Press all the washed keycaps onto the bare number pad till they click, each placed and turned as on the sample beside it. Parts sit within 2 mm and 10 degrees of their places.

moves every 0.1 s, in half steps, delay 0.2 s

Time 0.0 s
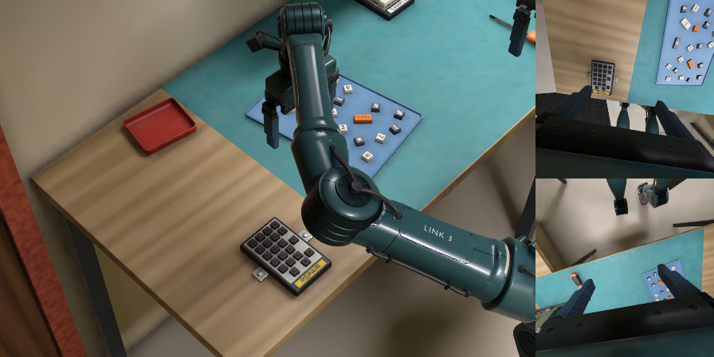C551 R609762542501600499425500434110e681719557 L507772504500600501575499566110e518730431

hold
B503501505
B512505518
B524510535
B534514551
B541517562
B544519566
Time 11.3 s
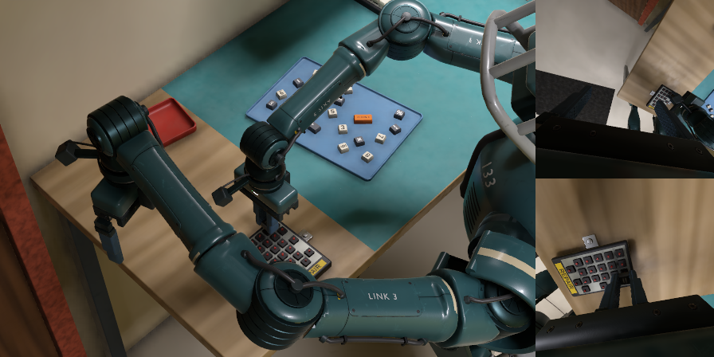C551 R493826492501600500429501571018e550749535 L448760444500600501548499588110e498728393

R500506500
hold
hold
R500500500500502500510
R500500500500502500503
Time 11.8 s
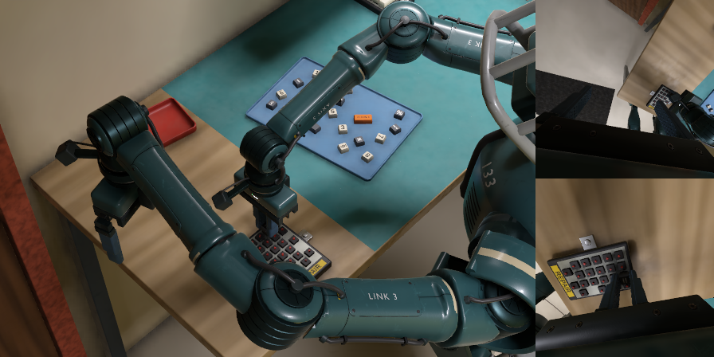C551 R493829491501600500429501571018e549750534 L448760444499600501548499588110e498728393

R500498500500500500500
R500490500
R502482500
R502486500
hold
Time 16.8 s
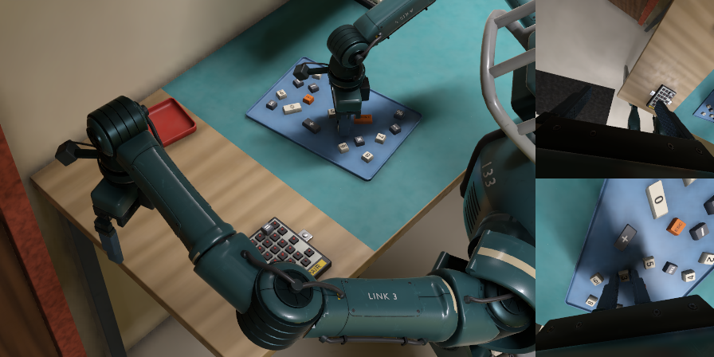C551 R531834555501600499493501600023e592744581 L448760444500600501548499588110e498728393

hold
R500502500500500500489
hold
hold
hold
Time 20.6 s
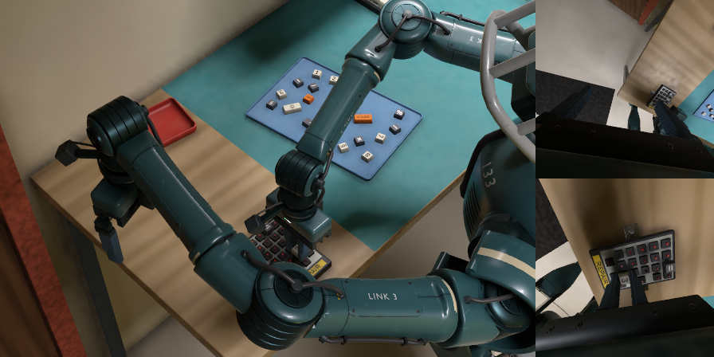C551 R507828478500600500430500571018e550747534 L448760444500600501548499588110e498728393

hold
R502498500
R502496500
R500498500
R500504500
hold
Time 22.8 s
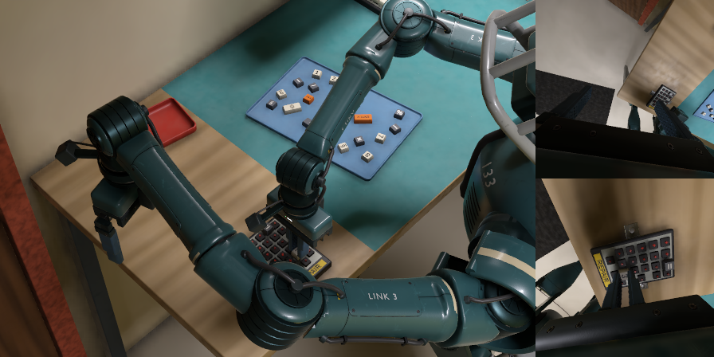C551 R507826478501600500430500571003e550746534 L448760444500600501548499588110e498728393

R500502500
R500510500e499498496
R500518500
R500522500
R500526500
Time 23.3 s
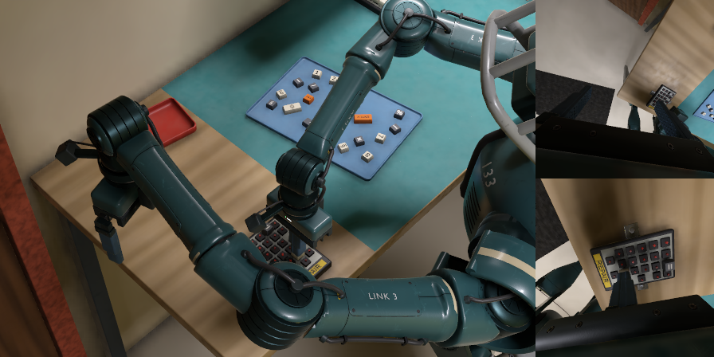C551 R507827478500600500430500571000e550746534 L449759444499600501548499588110e498728393

hold
hold
R500508500
R500490502500498498523
R505478507
R511472517
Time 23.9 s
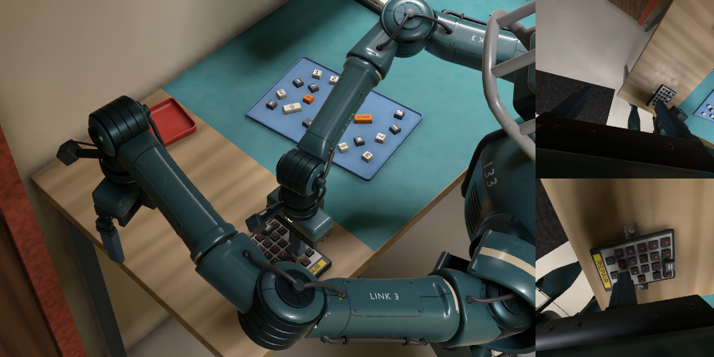C551 R507827478501600500429500571000e550746534 L448760444500600501548499588110e498729393

R520476531500498502500
R527480547500496500500
R538484561500494500500
R546486573500494500500
R551490585500492500500
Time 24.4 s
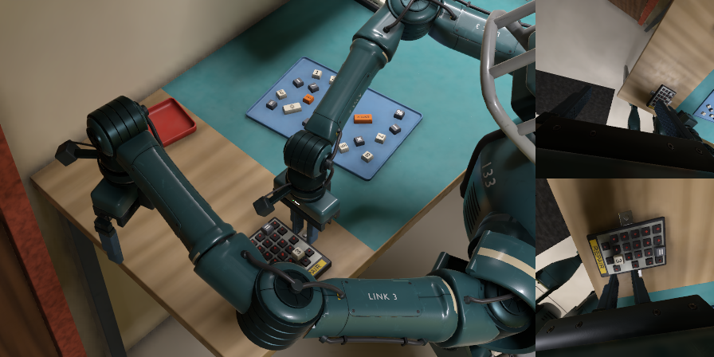C551 R511821485501600500428500569023e553741541 L448760444500600501548499588110e498728393

R556492592500492498500
R559496599500492498500e573484579
R564500604500490500500
R565500606500490500500
R567504608500490498500
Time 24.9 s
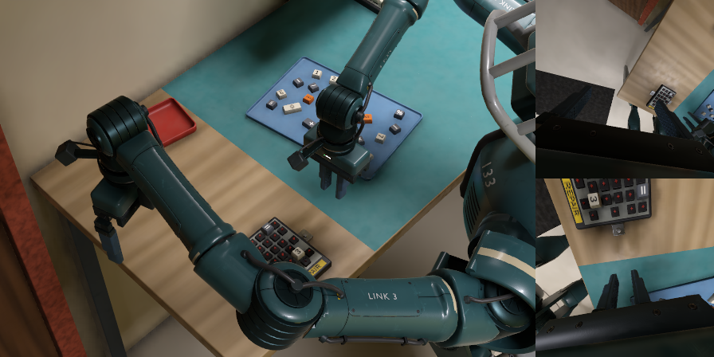C551 R527819511500600500423500563023e574736567 L448760444500600501548499588110e498729393

R566506610500490498500e605506562
R567508606500492498500
R562510601502492498500
R559514597502492498500
R555516587500492498500
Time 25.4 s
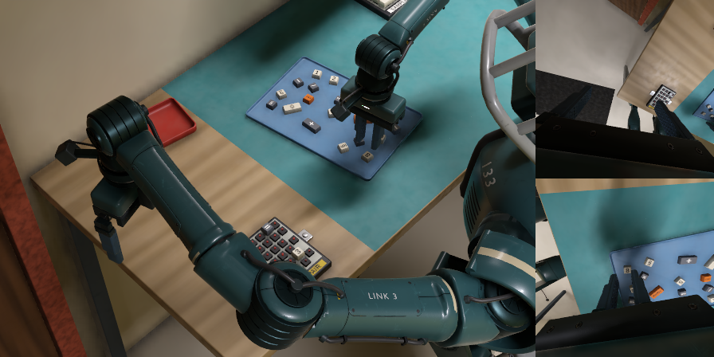C551 R545820539500600499417501556023e603739584 L448760444500600501548499588110e498728393

R549518578500494500500
R543520568500494500500e574536510
R535522557502496498500
R524526540502498498500
R513524523
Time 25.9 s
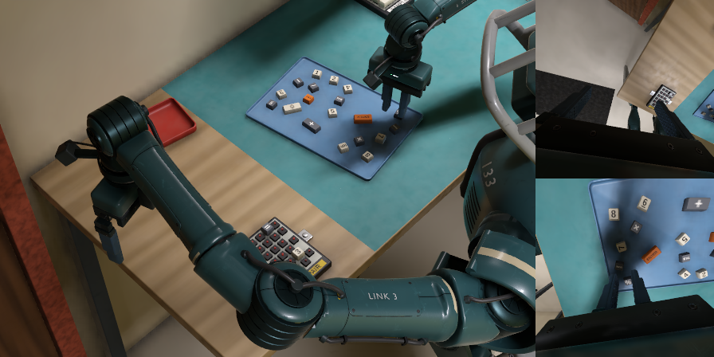C551 R557824558500600498414501551023e623746588 L448760444500600501548499588110e498728393

R506514511500498500500
hold
hold
hold
R500502498
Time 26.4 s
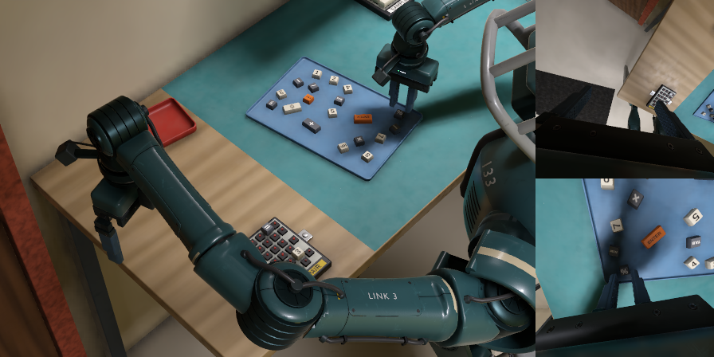C551 R561828565501600499413501549023e628749588 L448760444500600501548499588110e498728393

R500506498
R500518500
R500526500
R500526500e496516501
R500518500e500518502
R500510500
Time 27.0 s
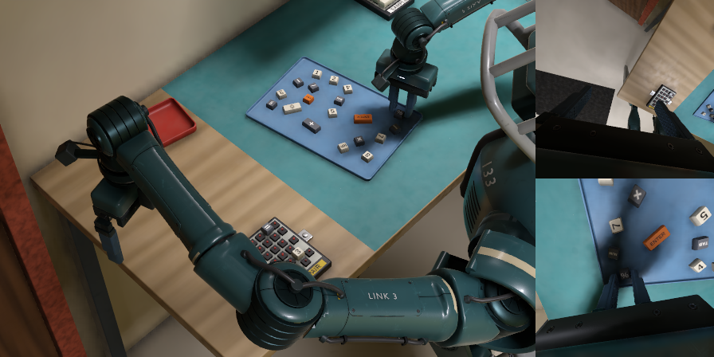C551 R561832564501600499413501549023e627750588 L448760444500600501548499588110e498728393

R500506500
hold
hold
R500502500500498500489
hold
hold
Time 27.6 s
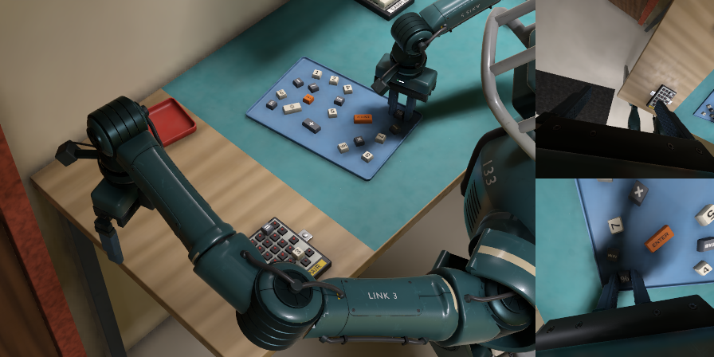C551 R561834564501600499413501549023e626753588 L448760444500600501548499588110e498728393

hold
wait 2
R500490500
R500478500500502500500
R495470493500506500500
R490472481500510500500
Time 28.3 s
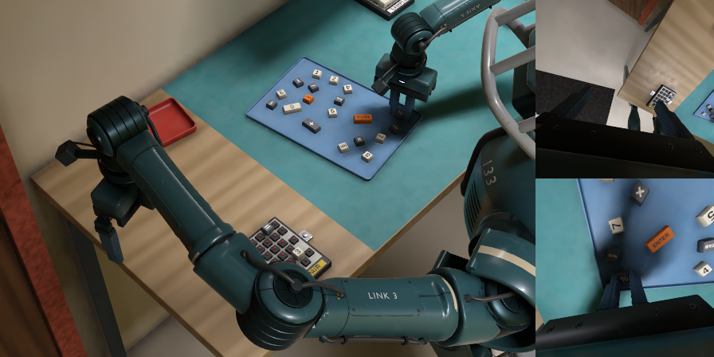C551 R561833564501600499413501549017e627752588 L448760444500600501548499588110e498728393

R481474465500518500500
R472476451500528500500
R463476435500538500500
R457478423500544500500e426480494
R451480412498550502500e411476485
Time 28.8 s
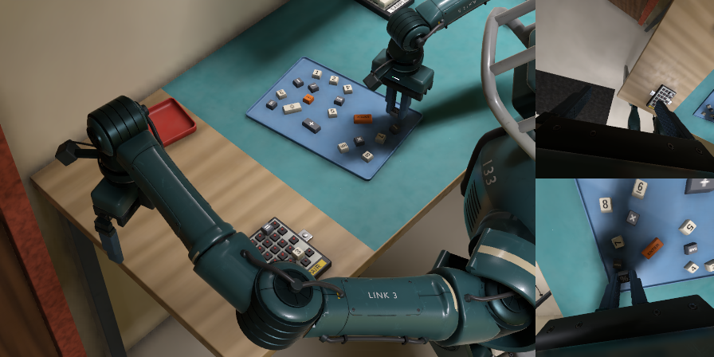C551 R557826557501600499420501560017e622750588 L448760444499600501548499588110e498728393

R445482402498556502500
R442486398500562500500
R439488393500564500500
R438490388498566502500
R439490385498566502500e392488432
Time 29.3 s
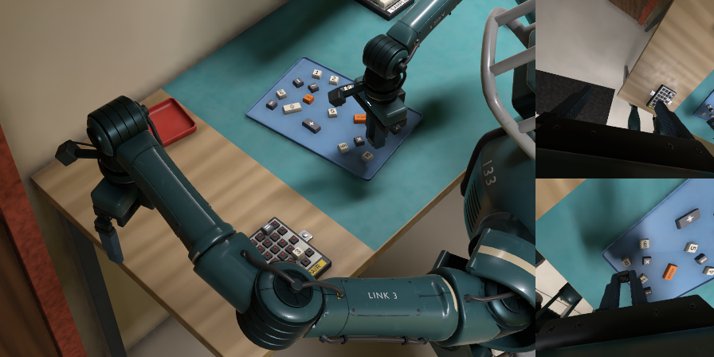C551 R544821534501600499458501591017e596745583 L448760444499600501548499588110e498728393

R440494387498566502500
R440496391500564500500
R443500396500562500500
R446502400500560500500
R452506410500554500500
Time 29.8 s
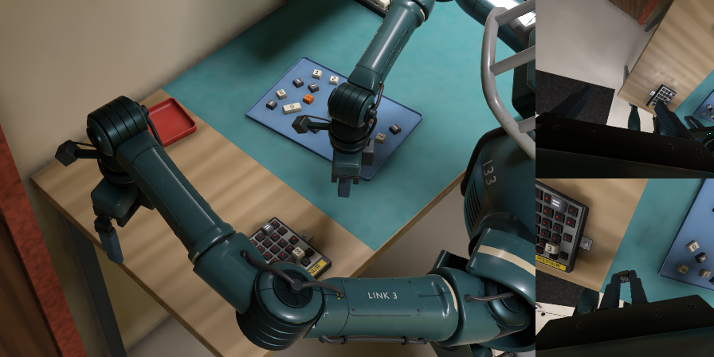C551 R527819504501600499517500598017e567743563 L448760444499600501548499588110e498728393

R456508419500548502500
R463512433500540502500
R471518447500534500500
R479522463500524500500
R487522477500514502500
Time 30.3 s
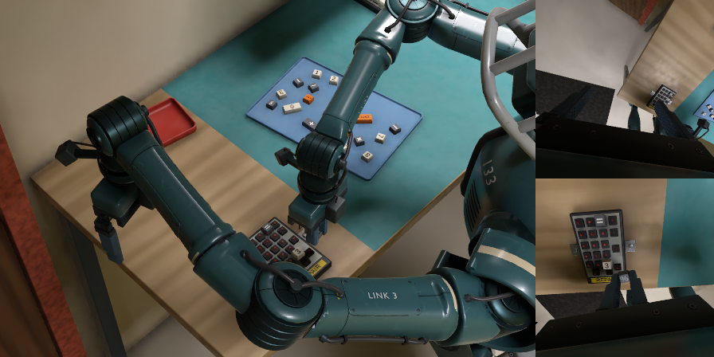C551 R515821480501600500561499579017e552746541 L448760444499600501548499588110e498728393

R492514490
R496504499500502500500
hold
hold
R500504500
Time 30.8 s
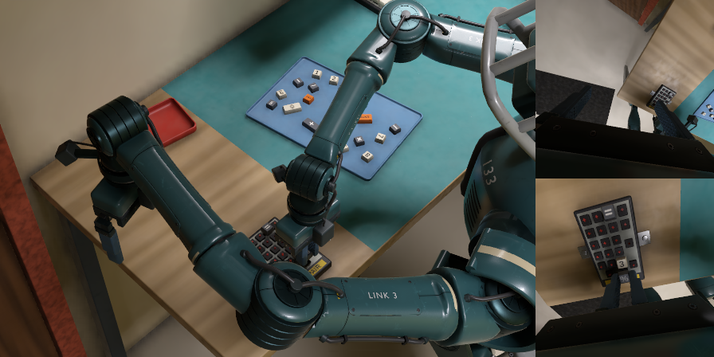C551 R511825474501600500571499571017e549749535 L448760444499600501548499588110e498728393

R500510500
R500516500
R500516500
R500510500
R500504500
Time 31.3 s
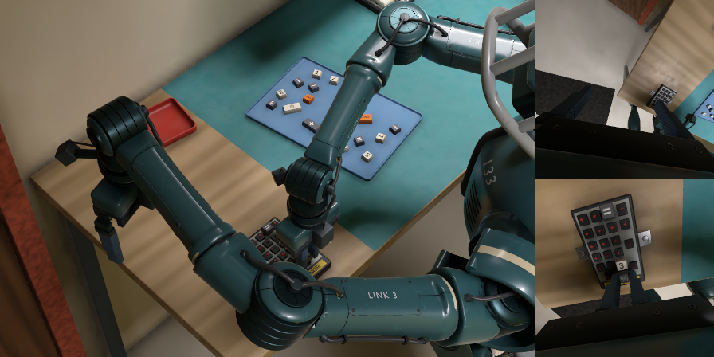C551 R511828474501600500570499571017e549751534 L448760444500600501548499588110e498728393

hold
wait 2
R500500500500500500510
R500500500500500500503
R500494500
R500484500
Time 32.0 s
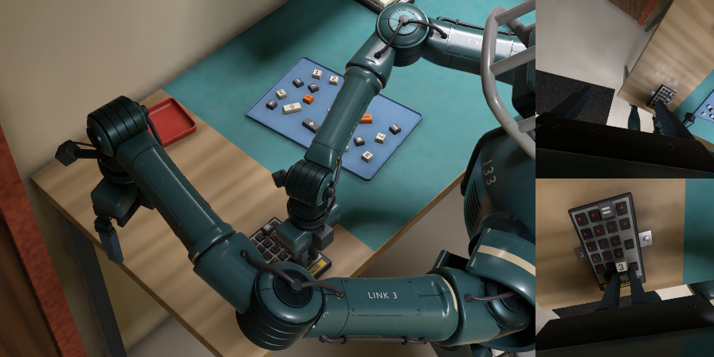C551 R511829474501600500570499571023e549751534 L448760444500600501548499588110e498728393

R500482500
R498490502
R497498503
hold
hold
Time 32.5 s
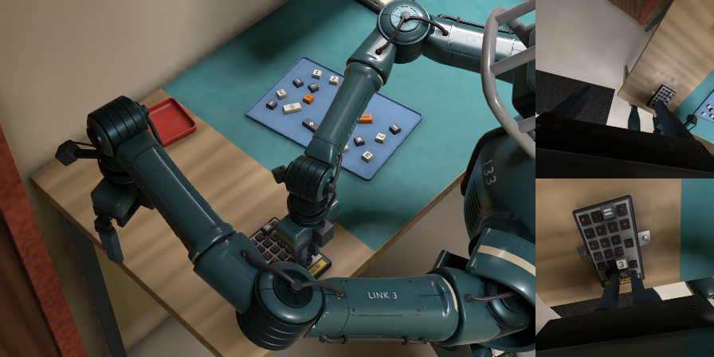C551 R511826474501600500570499571020e549750535 L448760444500600501548499588110e498728393

R500500500500500500480
hold
hold
hold
R500502500
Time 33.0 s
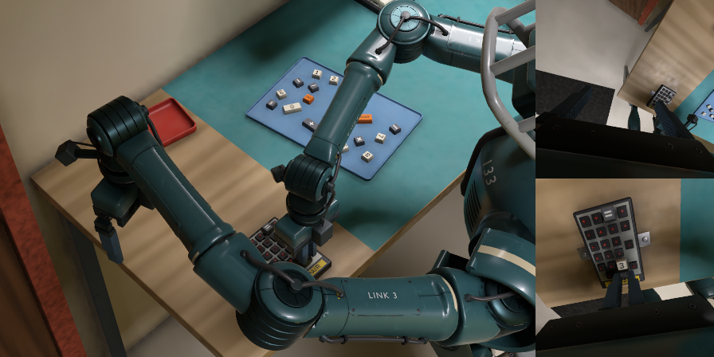C551 R511826475501600500570499571003e549750535 L448760444500600501548499588110e498728393

R500508500
R500514500
R500518500
R500524500
R500526500
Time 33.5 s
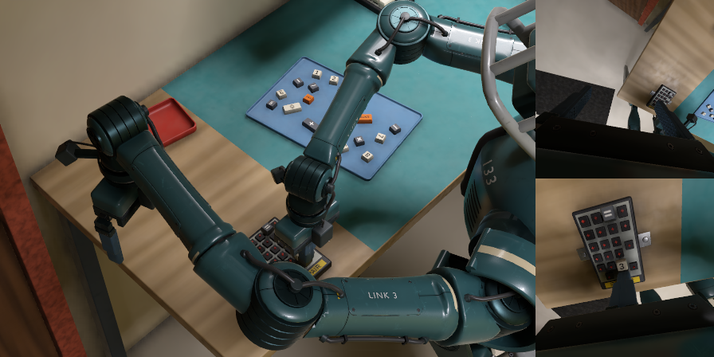C551 R511827475501600500570499571000e549750535 L448760444499600501548499588110e498728393

hold
hold
R500506500
R502490502498500500540
R504478509498494500540
R508470520500484500539
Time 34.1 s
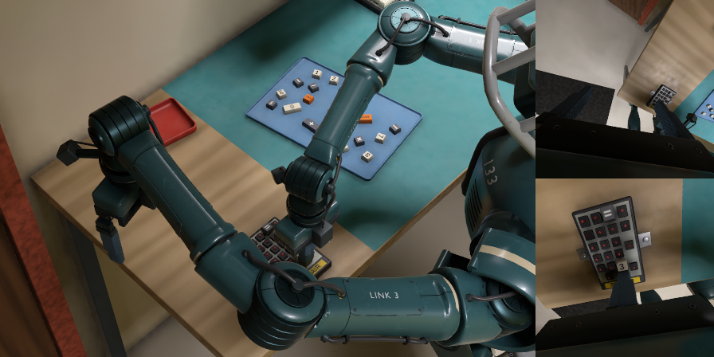C551 R511827475501600500570499571000e549750534 L449760444499600501548499588110e498728393

R514474540500470500500
R519478555500456500500
R525482575500444500500e535478565
R531486586500434500500e545484575
R534492597500424500500e554492581
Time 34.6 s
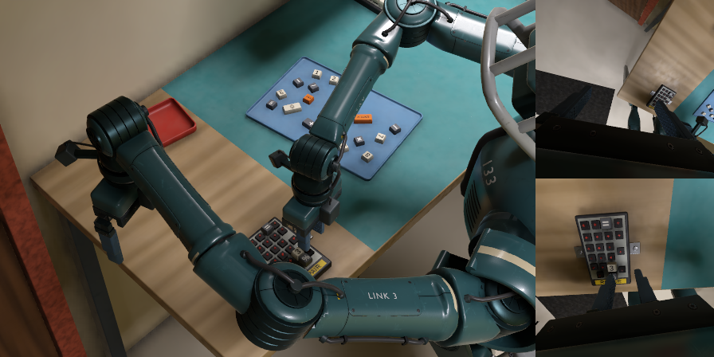C551 R513821483501600500554500584039e553747543 L448760444500600501548499588110e498728393

R538494606500416500500e565498586
R541498615502412500500
R542502619502408498500
R542504619502408498500
R544508620500406498500
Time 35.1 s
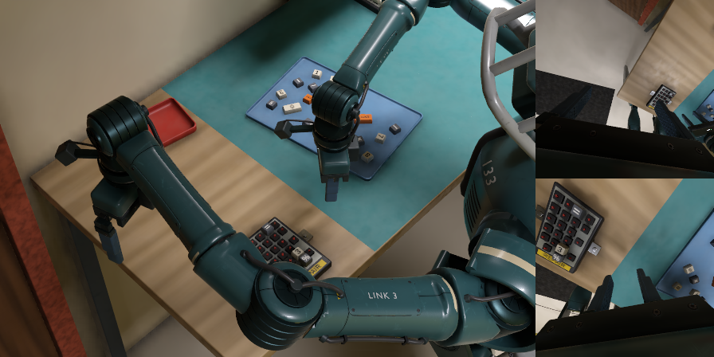C551 R523819510500600500485501599042e569744566 L448760444500600501548499588110e498728393

R543510616500410498500
R540512609500414500500
R537516602500418500500e577508531
R533520593500428498500
R528520578500438498500
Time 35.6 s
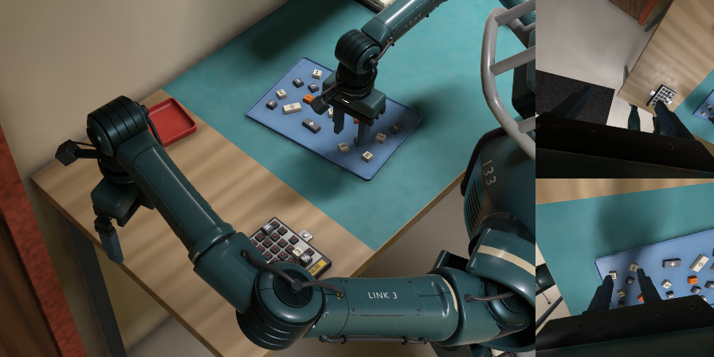C551 R535821543500600499412501548042e598748584 L448760444500600501548499588110e498728393

R523524564500448500500
R515526546502464500500
R510526529502478500500
R505516513500490500500
hold
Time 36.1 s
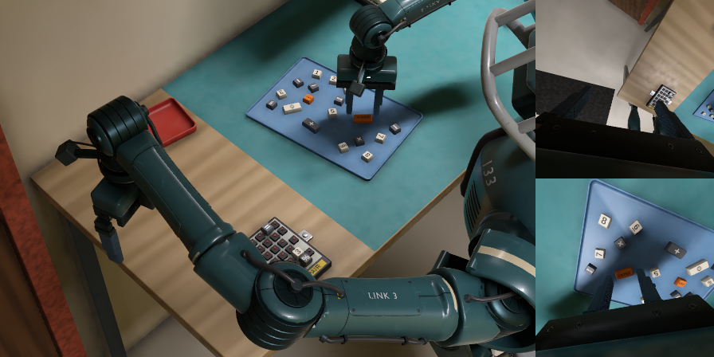C551 R541827561501600499400501503042e609752587 L448760444499600501548499588110e498728393

hold
hold
R498516498
R498530500
R500530500
